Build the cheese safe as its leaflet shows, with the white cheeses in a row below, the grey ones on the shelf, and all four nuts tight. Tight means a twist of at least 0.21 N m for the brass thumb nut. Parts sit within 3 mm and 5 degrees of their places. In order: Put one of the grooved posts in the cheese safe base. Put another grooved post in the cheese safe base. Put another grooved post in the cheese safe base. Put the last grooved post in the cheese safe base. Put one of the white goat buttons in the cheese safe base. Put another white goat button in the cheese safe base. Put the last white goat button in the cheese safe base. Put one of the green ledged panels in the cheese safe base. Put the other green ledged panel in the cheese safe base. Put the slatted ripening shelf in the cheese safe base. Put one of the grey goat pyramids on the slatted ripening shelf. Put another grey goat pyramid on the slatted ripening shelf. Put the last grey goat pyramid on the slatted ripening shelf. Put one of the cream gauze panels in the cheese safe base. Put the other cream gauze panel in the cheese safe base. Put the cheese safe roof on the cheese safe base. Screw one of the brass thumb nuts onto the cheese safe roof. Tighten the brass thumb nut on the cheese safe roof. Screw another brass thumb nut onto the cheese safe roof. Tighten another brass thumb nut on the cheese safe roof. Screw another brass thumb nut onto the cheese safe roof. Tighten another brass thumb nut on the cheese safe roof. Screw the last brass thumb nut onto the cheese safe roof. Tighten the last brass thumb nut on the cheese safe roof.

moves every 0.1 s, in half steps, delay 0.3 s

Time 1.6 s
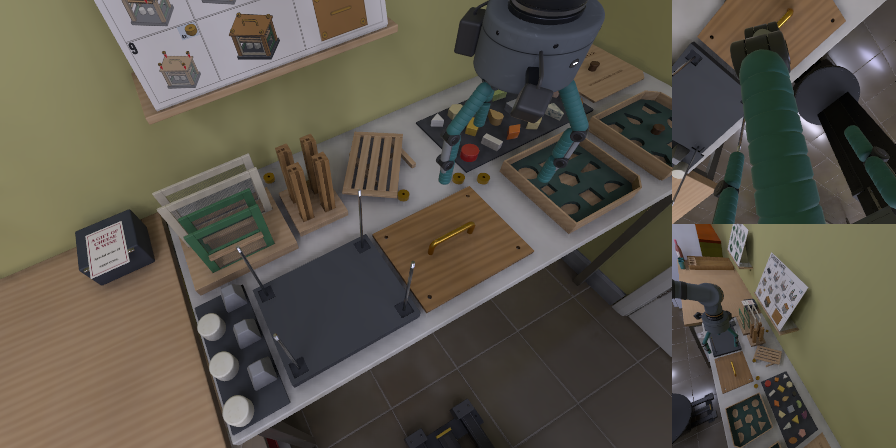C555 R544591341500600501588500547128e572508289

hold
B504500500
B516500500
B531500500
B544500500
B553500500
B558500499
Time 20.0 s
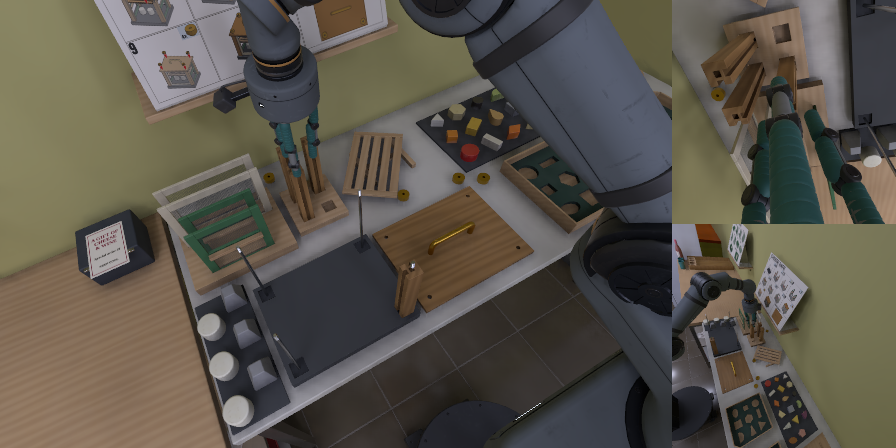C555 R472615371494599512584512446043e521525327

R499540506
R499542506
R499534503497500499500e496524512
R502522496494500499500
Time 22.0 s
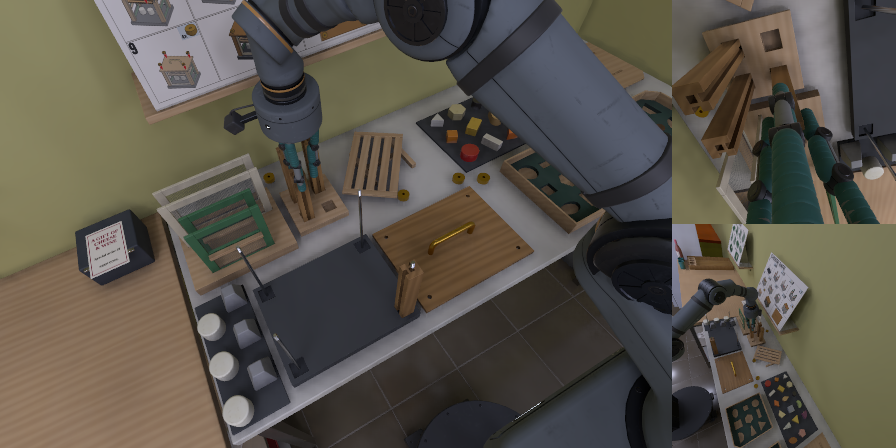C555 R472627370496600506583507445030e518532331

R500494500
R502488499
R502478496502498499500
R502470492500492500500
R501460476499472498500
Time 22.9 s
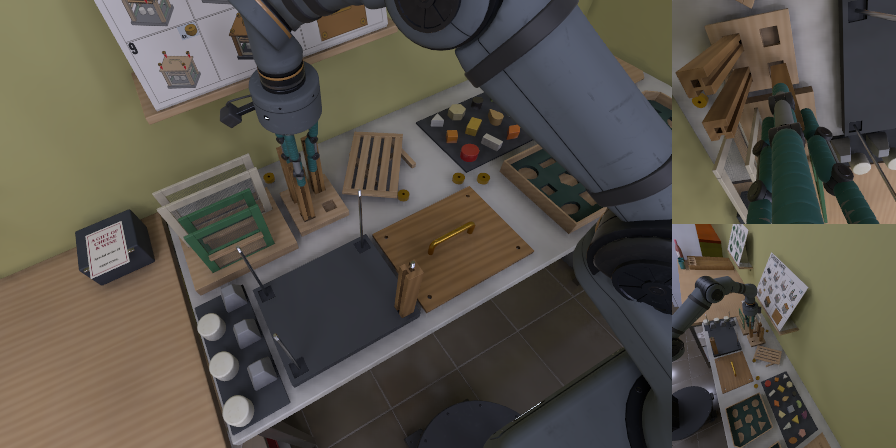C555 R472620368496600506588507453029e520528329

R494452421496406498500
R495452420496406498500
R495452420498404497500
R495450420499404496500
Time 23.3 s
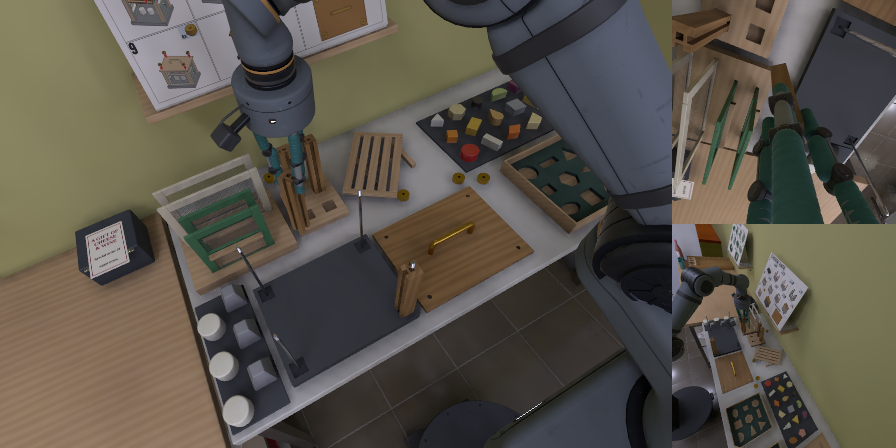C555 R471610353494600503599505512029e523519320

R495450420499406496500
R494452421499406496500
R494452421499406496500
R494452421501404497500
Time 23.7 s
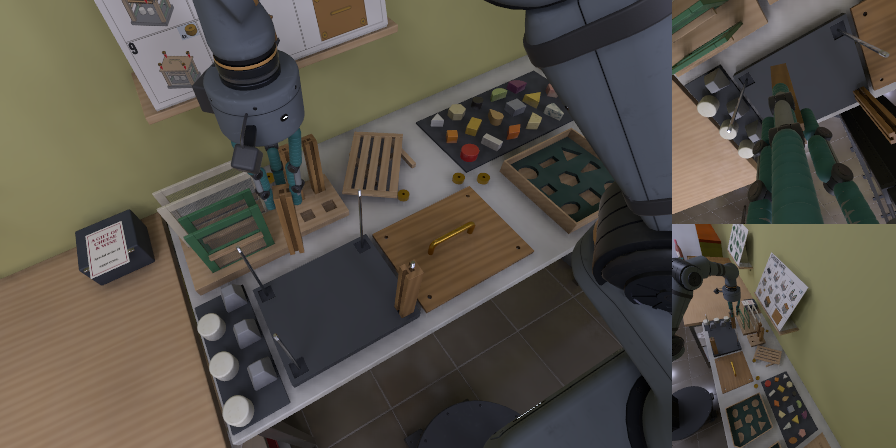C555 R470599336495600500567503574029e525513311

R494450421499404498500
R494450421499404498500
R494452421502406499500
R493454423502410499500
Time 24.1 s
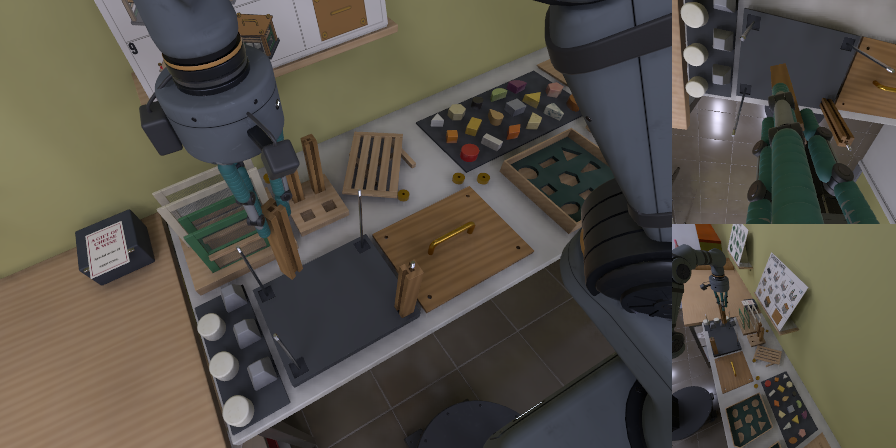C555 R469589319498600499503501600030e526508303

R495456429502416499500
R497468447500436500500
R497480466500458500500
R497490485500480500500
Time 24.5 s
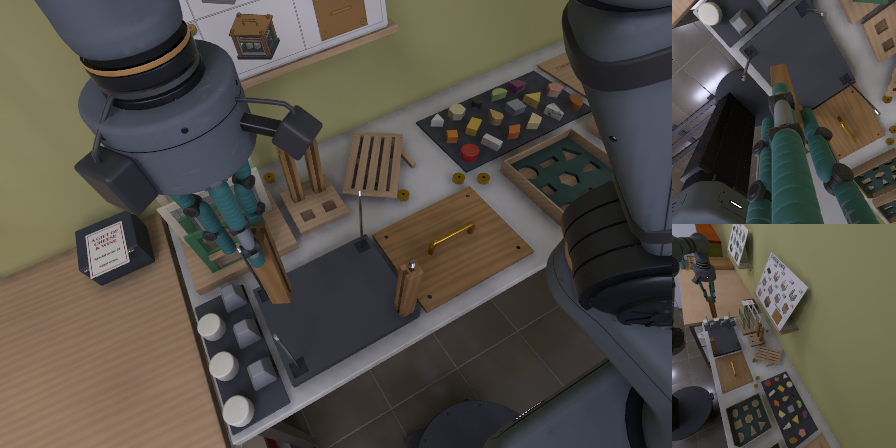C555 R468578302500600500438500578030e526505294

R499496496500494500500
R500500500
hold
hold
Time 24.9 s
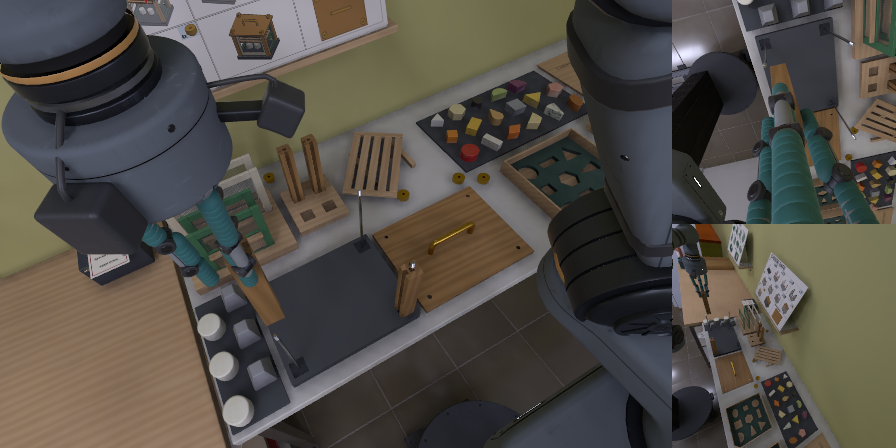C555 R467573294500600500415500553030e526504290

R503502493
R504504483
R505506475
R506508472
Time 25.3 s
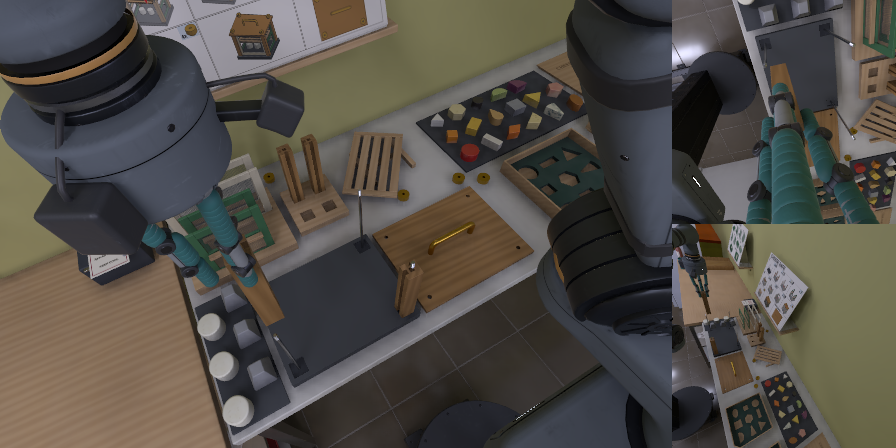C555 R467573293500600500415500552030e526504290

R502510482
R499508491
R499506498
hold
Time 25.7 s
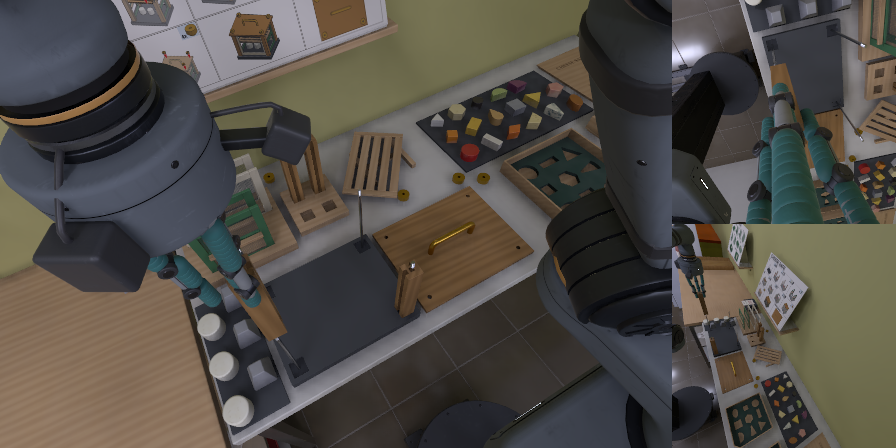C555 R468575288500600500415499552029e527504289

hold
hold
R501500497
R499504496
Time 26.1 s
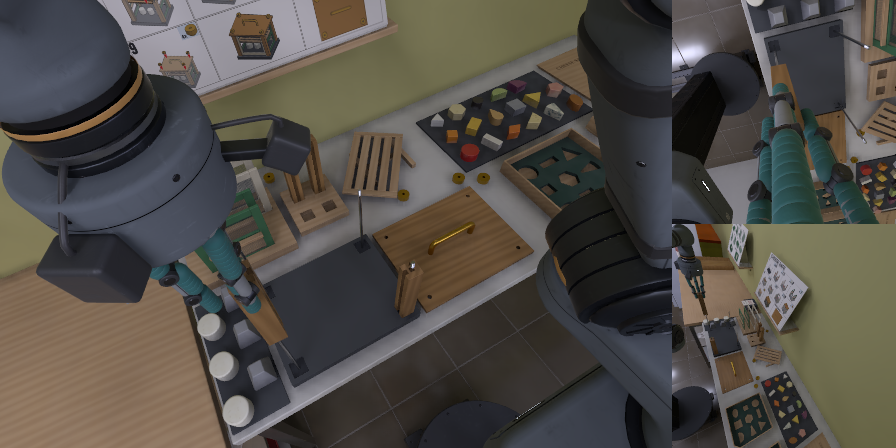C555 R468576288500600500415500553029e527504288

R499508496
R499510498
R498508501
R498512501
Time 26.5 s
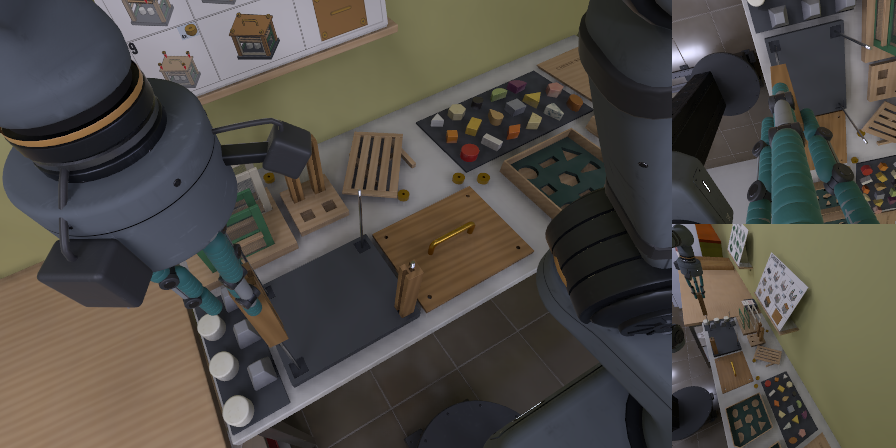C555 R468576287500600500415500552030e527504288

hold
hold
R498508501
R498504501
R497498499
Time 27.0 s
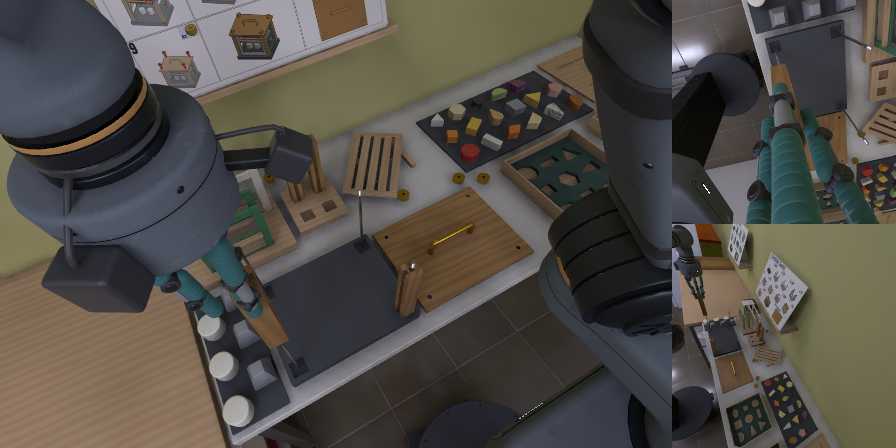C555 R468577287499600500415499553030e527504288

R496490498
R493486493500498500500
R490486485502498499500
R484490479503498498500
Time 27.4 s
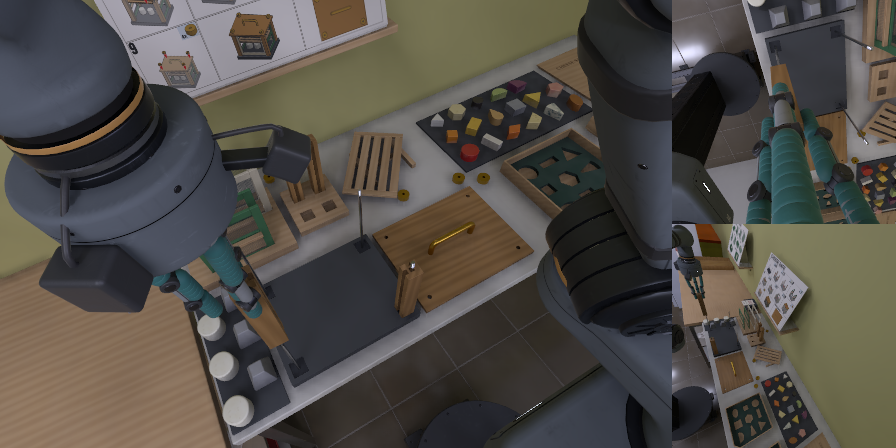C555 R468577287500600500415500553030e527504288

R483492478e473512489
R486494483502498499500
R493496490
R497498495
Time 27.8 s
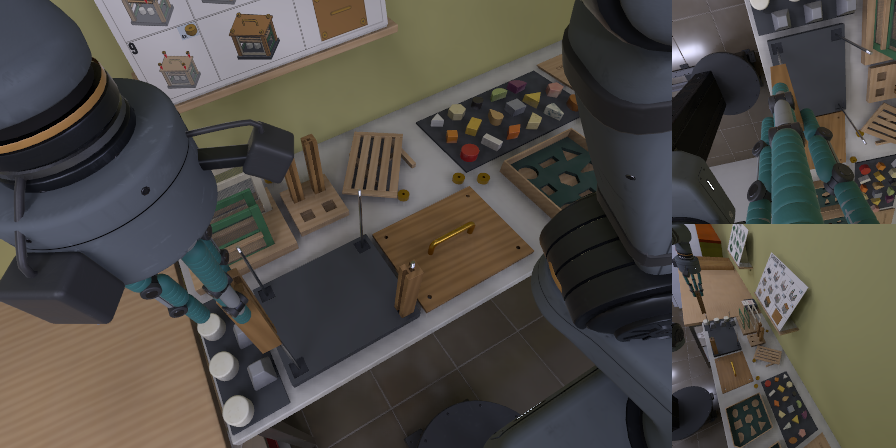C555 R465574284500600501414500552030e524504286

hold
hold
hold
R507500507
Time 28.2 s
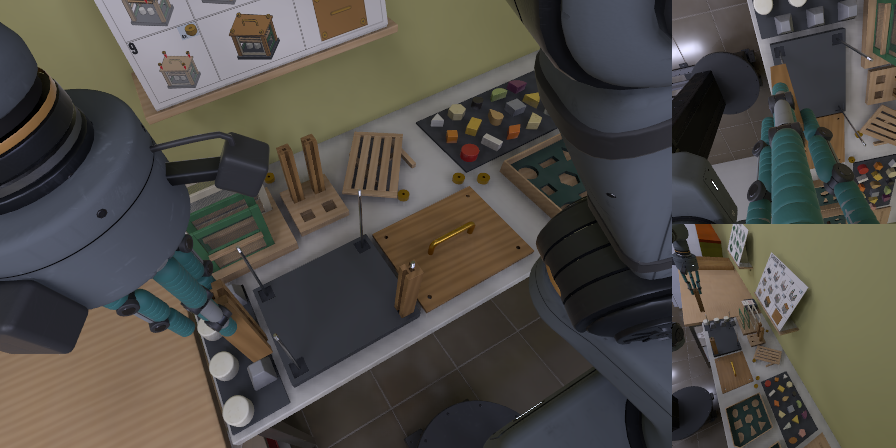C555 R463573282501600502414500551030e521506285

R512502514
R517504522
R518506524
R514508517499500498500
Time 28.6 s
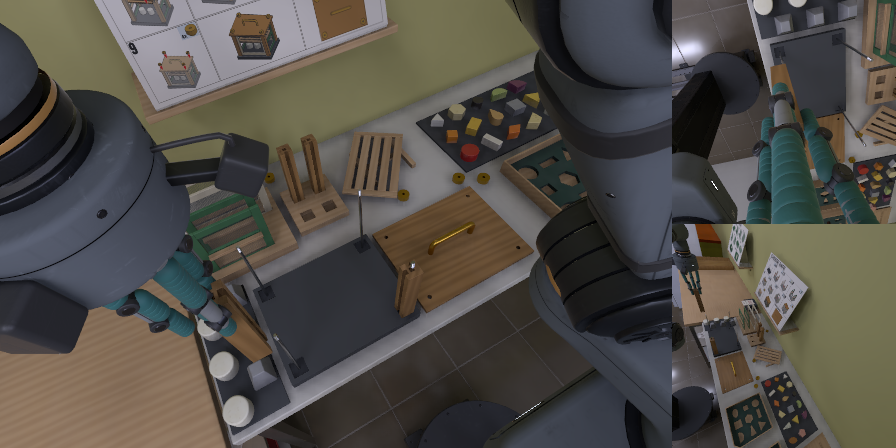C555 R464573282501600502414500551030e521506285

R505510508
hold
hold
hold
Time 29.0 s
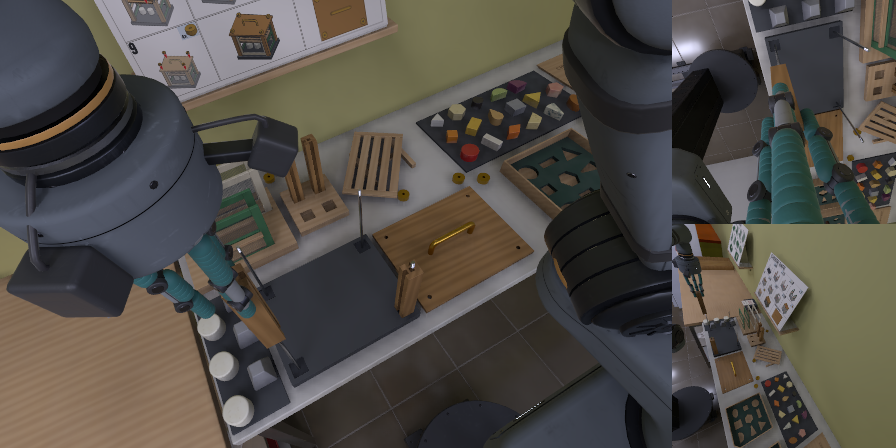C555 R467574286501600501414500551030e525505287

hold
R498502501
R496504501
R497508499
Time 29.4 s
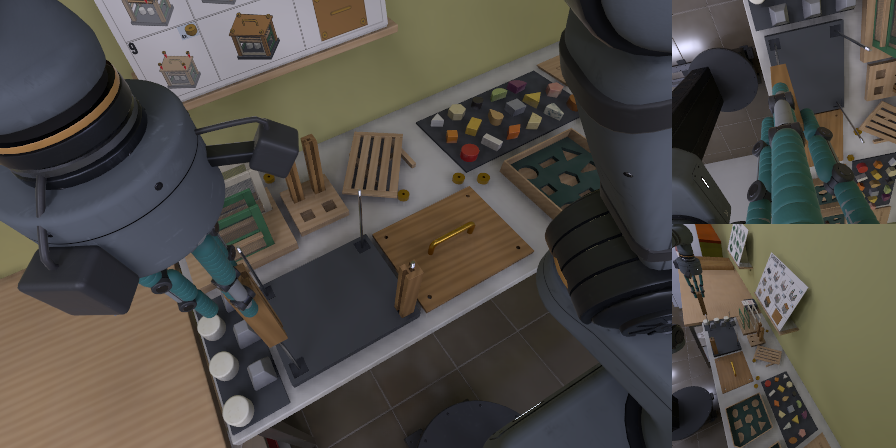C555 R467575287502600501414501551030e525505288

R498510501
R500510500
R500508500
hold
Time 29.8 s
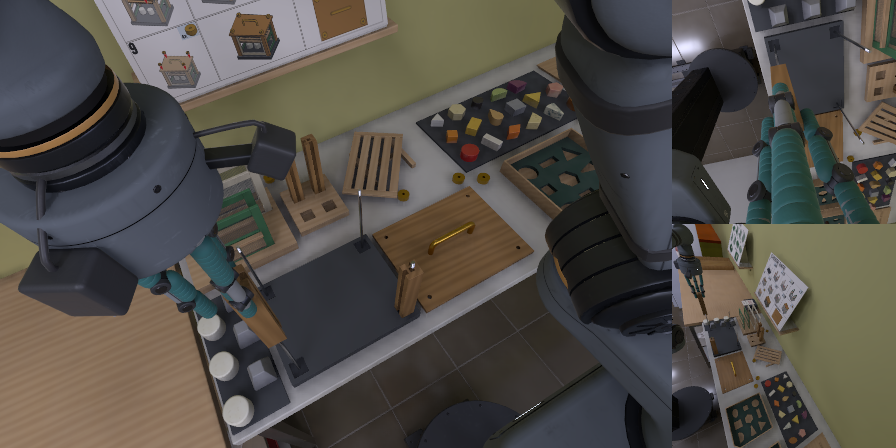C555 R467576287502600501414501551030e524505288

hold
hold
R500508500
R500520500
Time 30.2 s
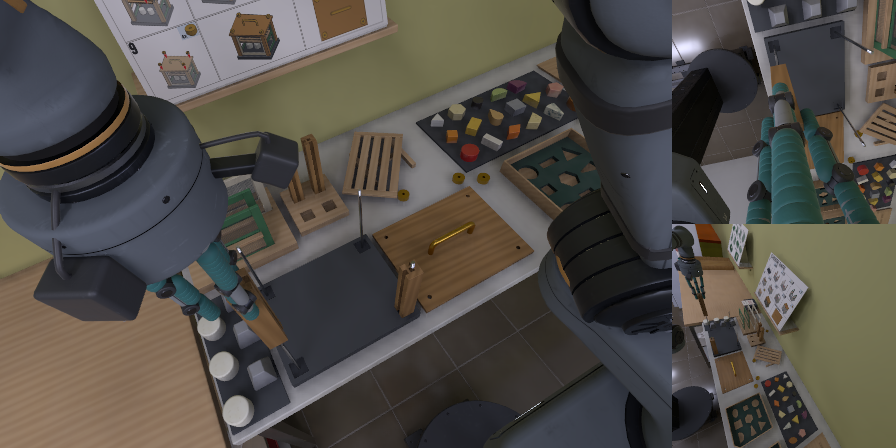C555 R467578287502600501414501551030e524506288

R503538501
R501556502501500502500
R502570499
R500576500
R500580500
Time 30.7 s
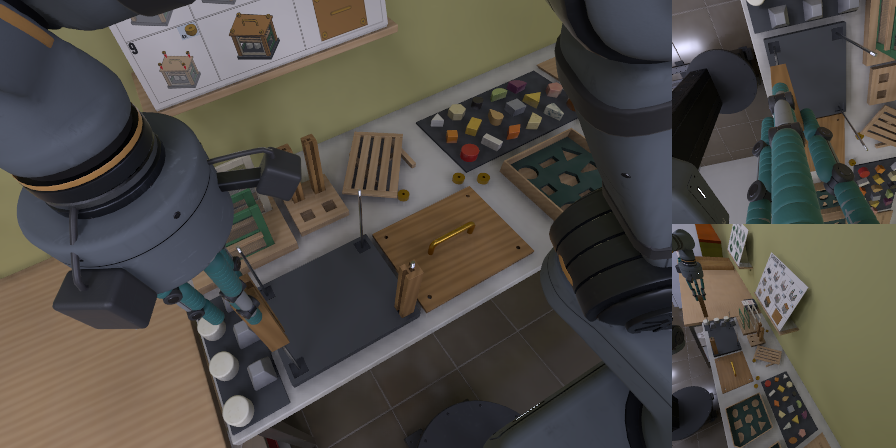C555 R467583287502600502414501551030e524506288

R500584500
R501582502
R500576500
R500566500
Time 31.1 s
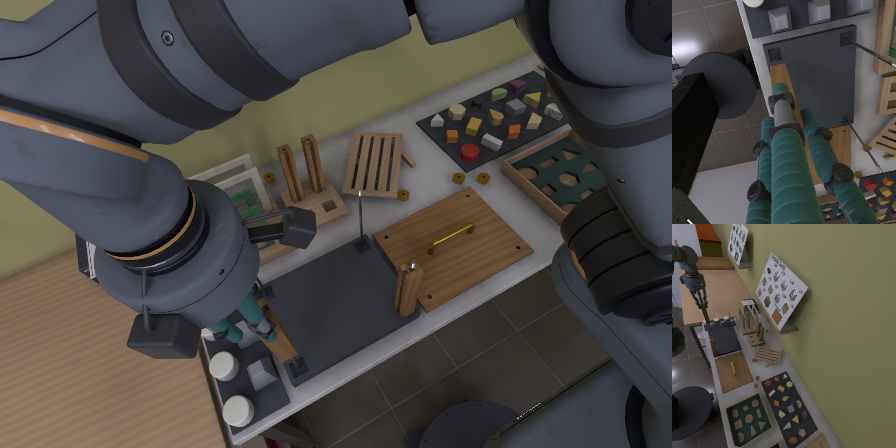C555 R467599287501600502414500551030e522509289

R500554500
R502534499
R502518499
R500508500
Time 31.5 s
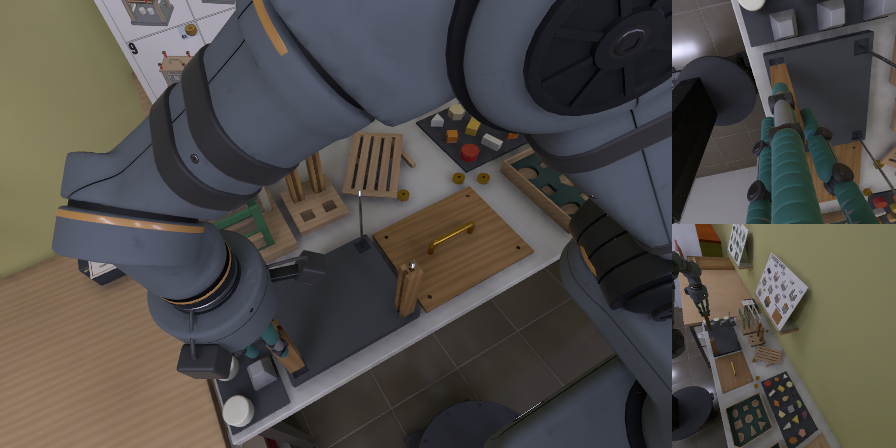C555 R466616287501600502414500551030e518514289

hold
R500500500
hold
hold
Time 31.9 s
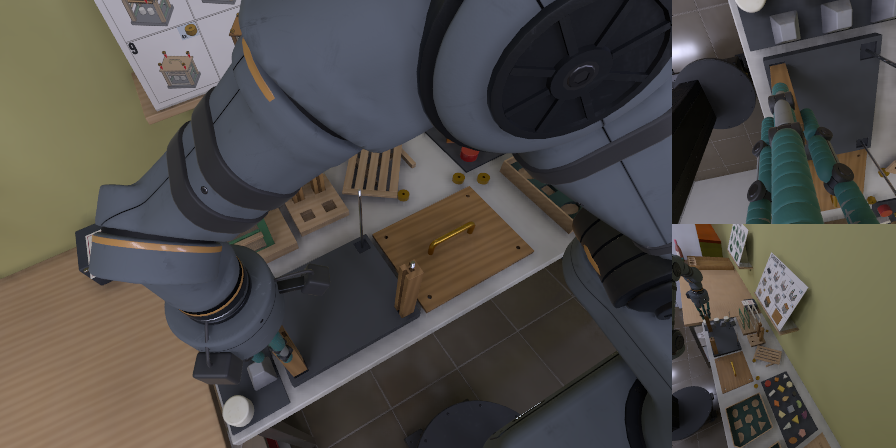C555 R467621287501600502414500551030e516516289

R503502501
R503506501
R502508499
R502508499
R502506499
R502506499
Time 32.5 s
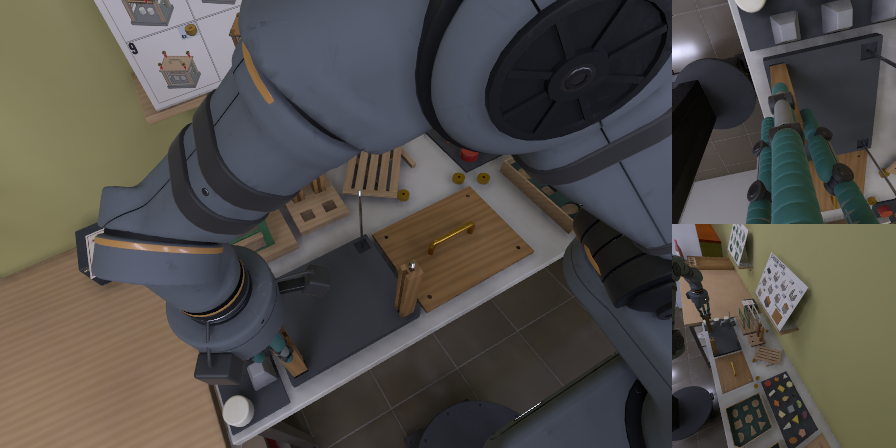C555 R467622287501600502414500551030e516516289

R502506499
R502508499
hold
hold
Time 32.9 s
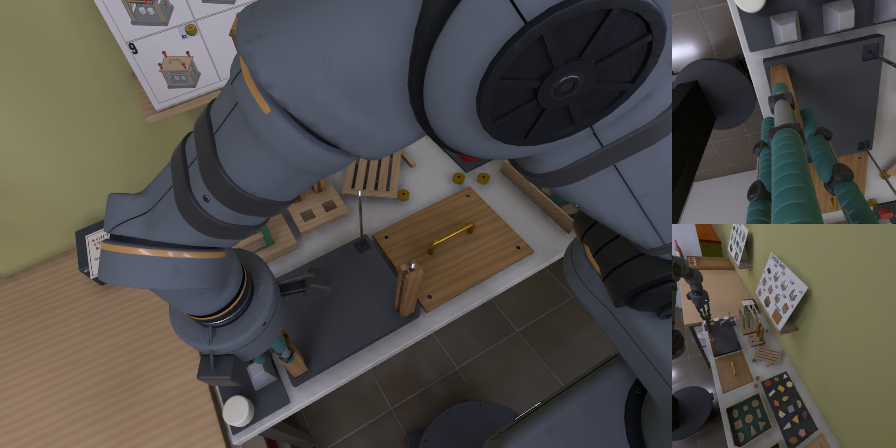C555 R467623287501600502414500550030e515517289

hold
R502500499500500500514
R502500499500500500512
hold
hold
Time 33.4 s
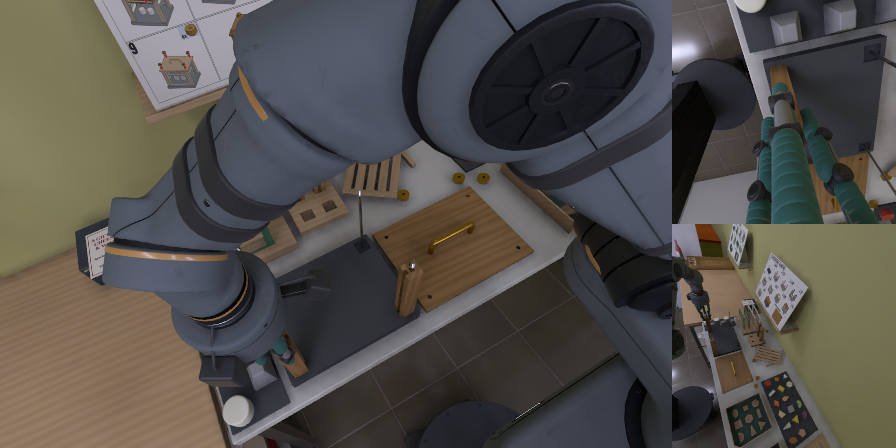C555 R467624287501600502414500551030e515517289

R498500501
hold
R498496501
R500490500
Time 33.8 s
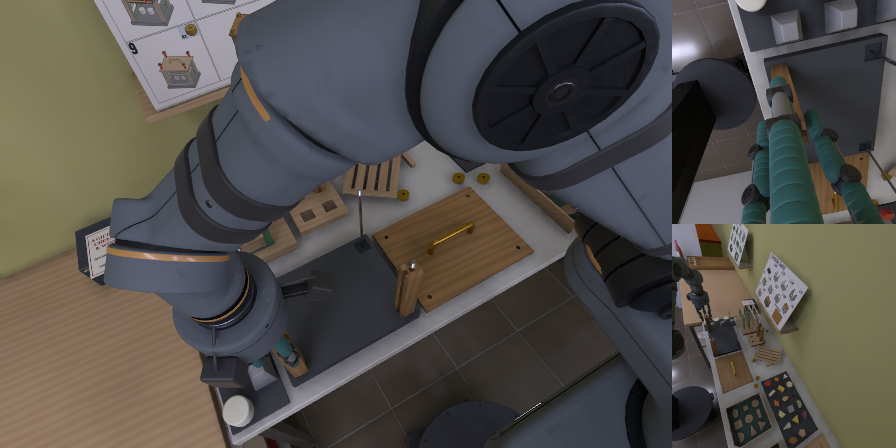C555 R467624287501600502414500551042e515517289

R499474498
R499452498
R500436507499504503500
R503434522499512503500
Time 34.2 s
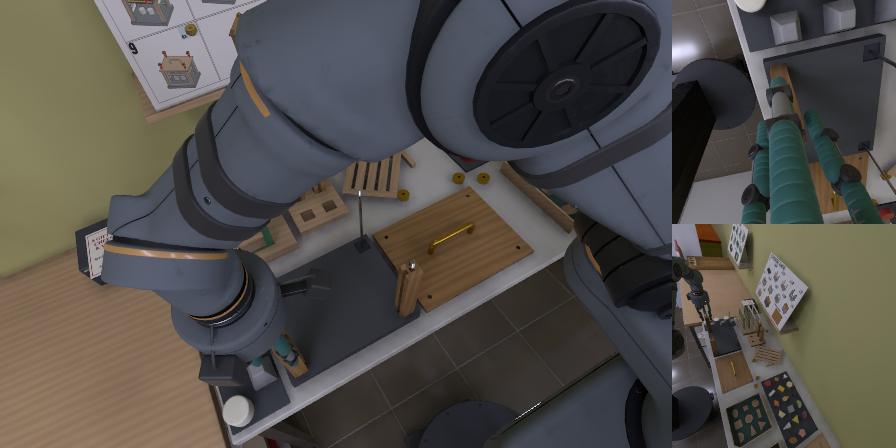C555 R467623287501600502414500551042e515517289

R504446547501520504500
R506468575500526507500
R510488596501530509500
R512498609502532511500
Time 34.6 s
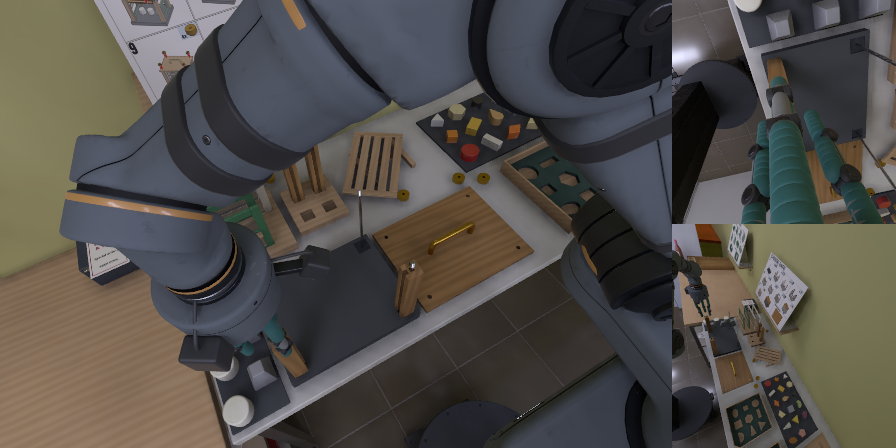C555 R467611289499600501416498554042e521512290

R511500612502532511500
R511500612504534509500
R512500609505534511500e526510543
R510500610507532510500
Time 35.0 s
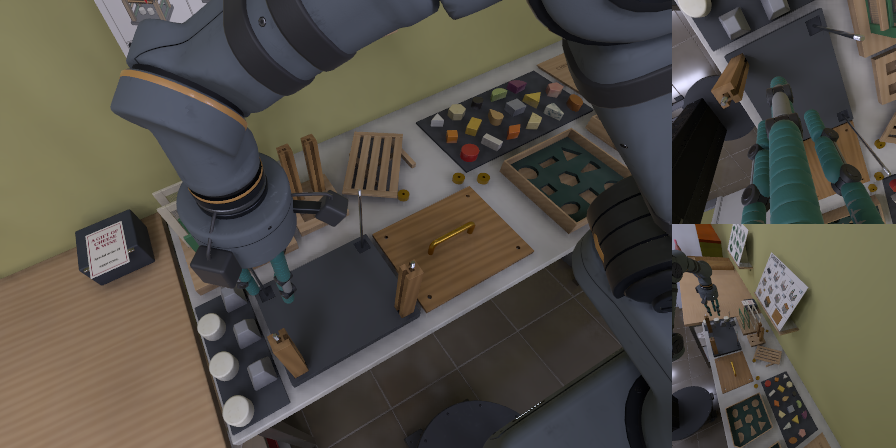C555 R469607308493600503429493570042e528510298

R513502611507532510500
R511508612507534510500
R510514610508534509500
R512518609508532509500
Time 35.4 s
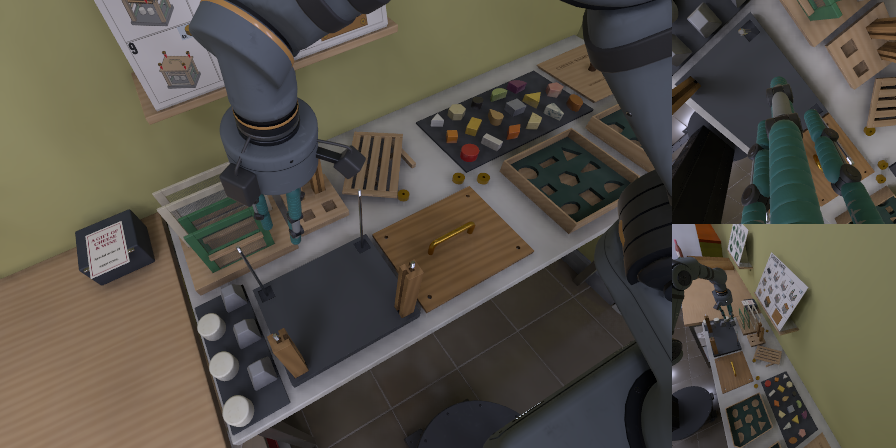C555 R471607332487599508450487585042e532512308

R512520609508532509500
R513522611510534508500
R512522609510532508500
R510520603510530508500
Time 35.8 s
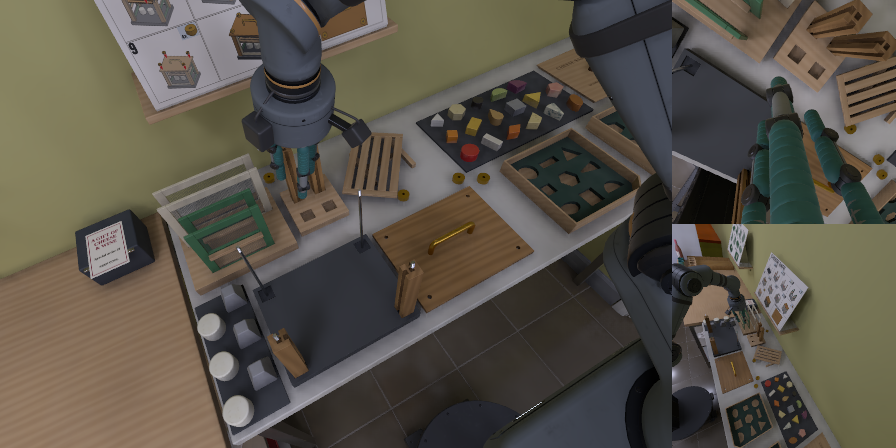C555 R474609356484597516473480594042e534515317

R509516587510526505500
R504512562508518505500
R500506533507510503500
R499502513503504501500
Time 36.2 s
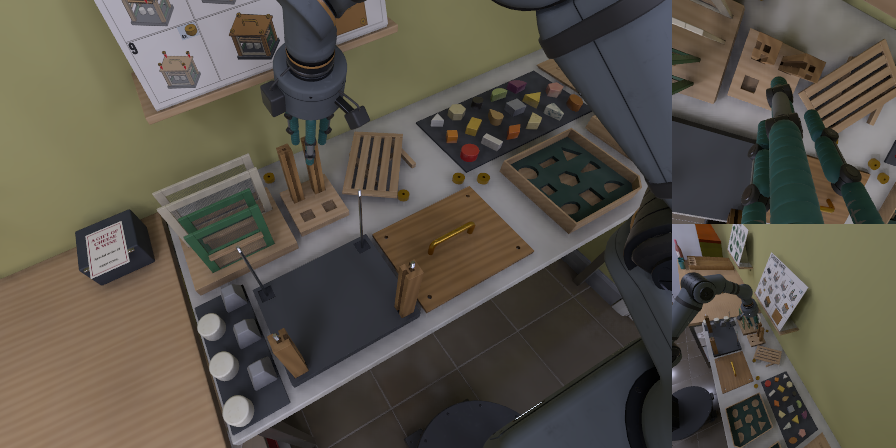C555 R477614379483595525498474597042e532521327

hold
hold
hold
hold
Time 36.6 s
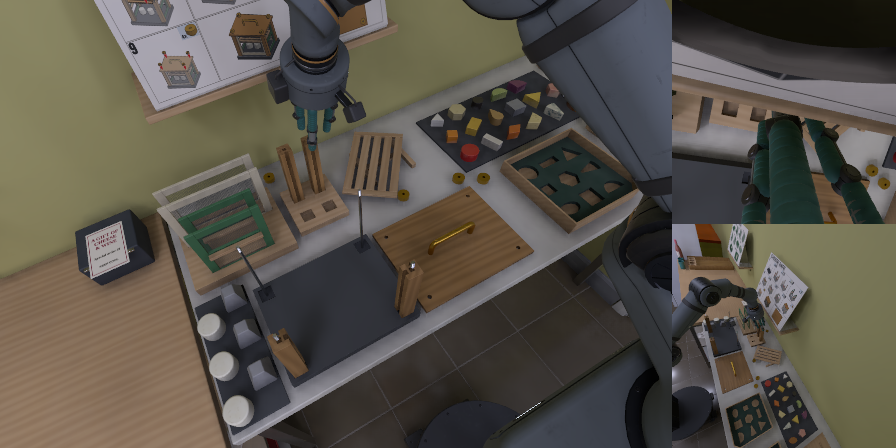C555 R478615388484594530507471595042e531524330

R500506500500500500512
R499514506
R498528511
R494536513503500501500
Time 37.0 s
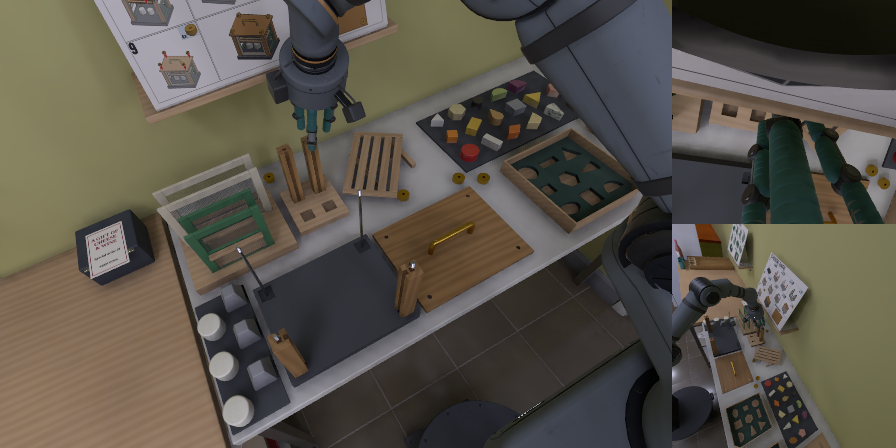C555 R478616388484594530507471595042e531525330

R493538512
R494532509500500500500
R498524504496500498500
R502516496493500497500
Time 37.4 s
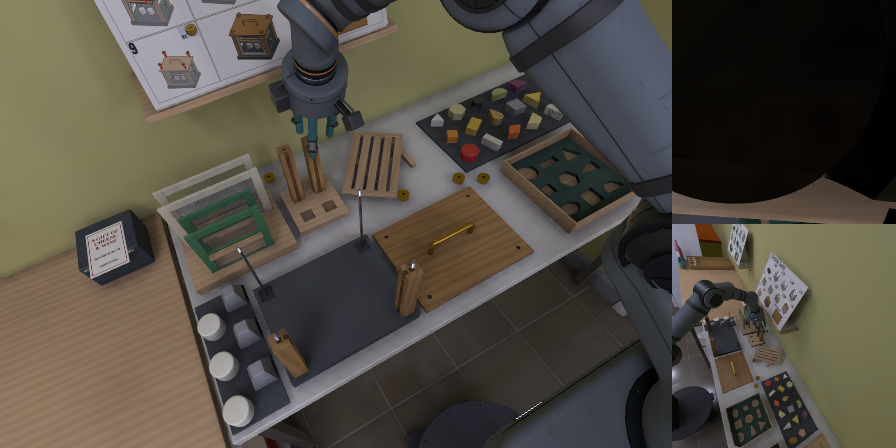C555 R477622391485594531507470595054e529528332

R506508491490500495500
R509502485487500494500
R508500483486500493500
R508500483487500494500
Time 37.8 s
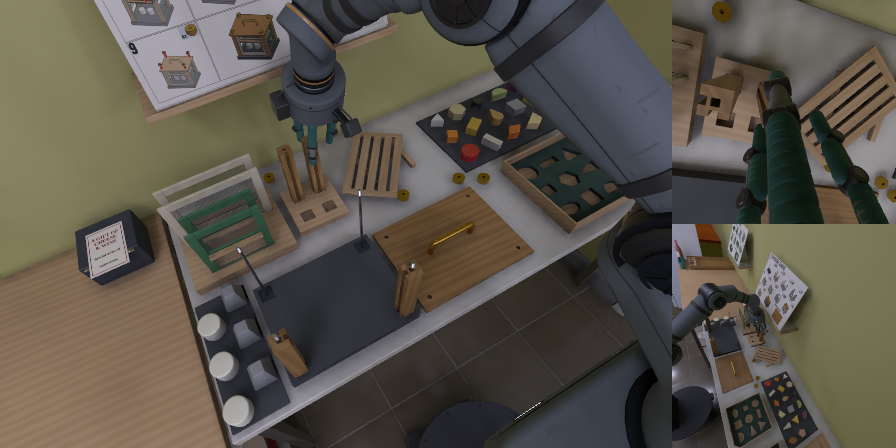C555 R477627391486595527507473596054e527531334

R506500487490500495500
R505500492
R502500496496500498500
hold
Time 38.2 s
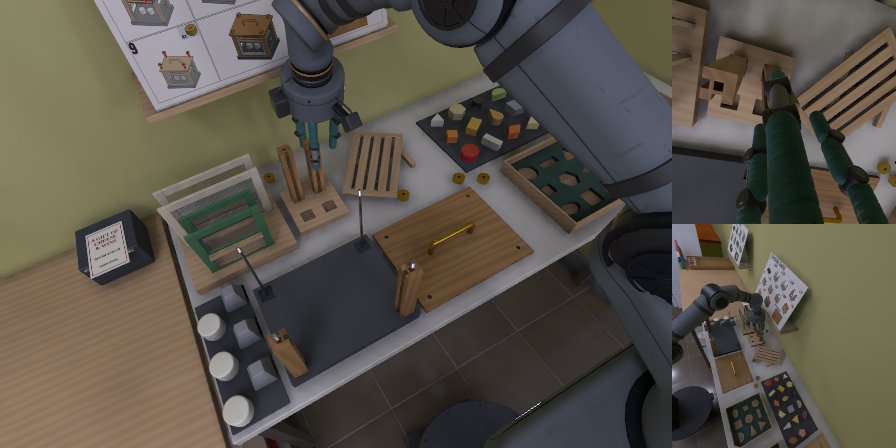C555 R479627387491598518506483598054e525533336

R500500500500500500500
hold
R500500500
R498500501500500500460
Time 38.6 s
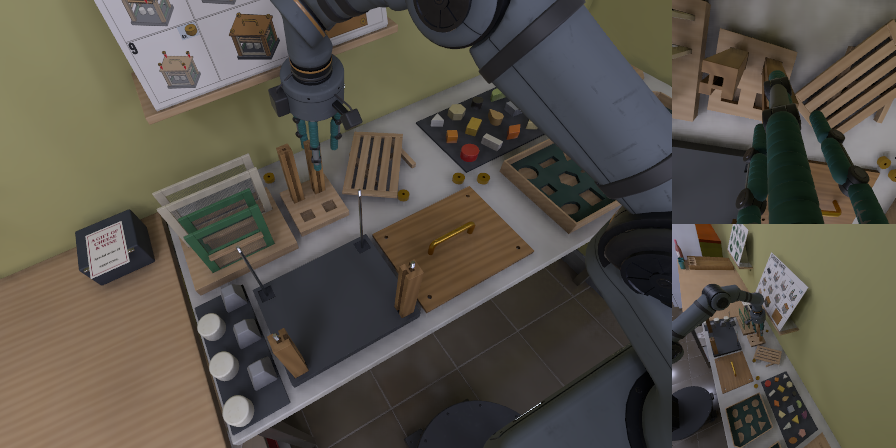C555 R479627387492598515505485599054e525533337

R498502501500500500460
R500502500500500500460
R503500501500500500460
R500498500500500500460
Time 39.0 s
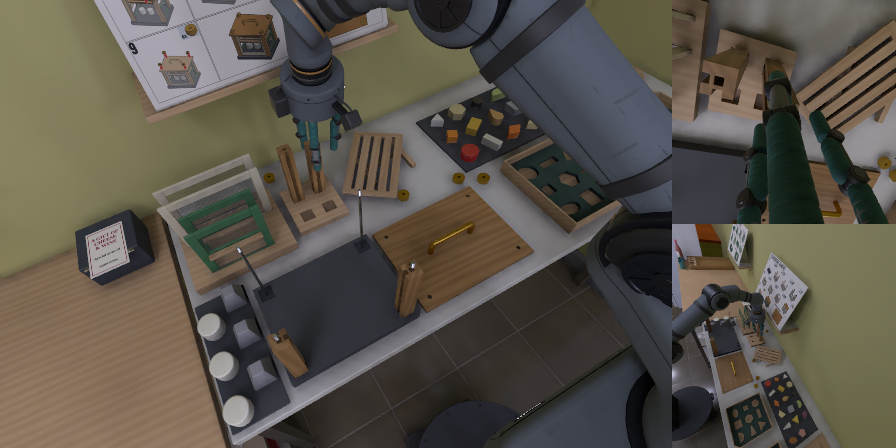C555 R479627387492598516506485599051e525533337

R500498500
hold
hold
R502494499
